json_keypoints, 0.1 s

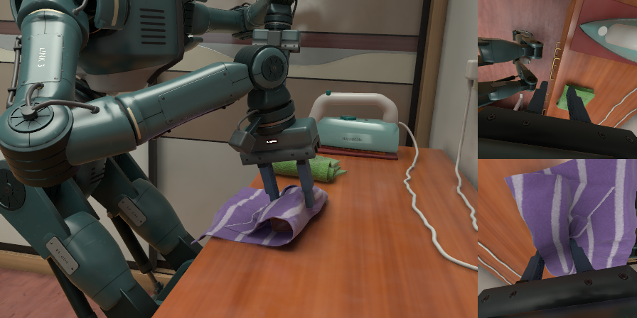R 440 -225 758, 25 19 -95, -97 12 -23, 43. L 306 239 897, 2 -17 -99, 100 4 1, 35. Base. Camera 546 -934 993, -26 94 -24, 96 27 4
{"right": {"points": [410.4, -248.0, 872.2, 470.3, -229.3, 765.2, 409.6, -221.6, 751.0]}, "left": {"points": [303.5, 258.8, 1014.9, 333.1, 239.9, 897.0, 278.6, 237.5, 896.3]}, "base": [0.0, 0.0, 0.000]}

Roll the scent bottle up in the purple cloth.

{"right": {"points": [400.6, -248.6, 866.1, 476.7, -226.8, 772.0, 428.8, -223.5, 749.0]}, "left": {"points": [303.4, 258.7, 1015.0, 333.0, 239.8, 897.0, 278.5, 237.4, 896.4]}, "base": [-0.1, -0.2, 0.000]}
